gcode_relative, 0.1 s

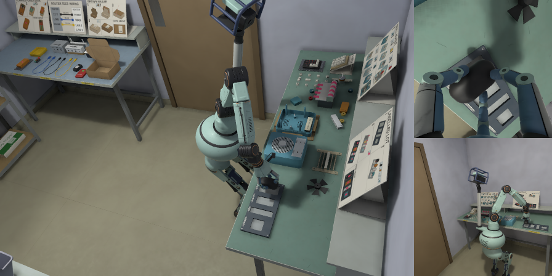R 348 -280 81, 36 11 -93, 58 -80 13, 50, tips 0 -37 147, 20 11 143, -33 20 147. Base. Camera 849 -1249 1569, -47 53 -71, 85 50 -18

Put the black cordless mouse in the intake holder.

G91 G1 X0.0 Y-0.2 Z-1.2 A0.0 B0.0 C0.0 S34.5
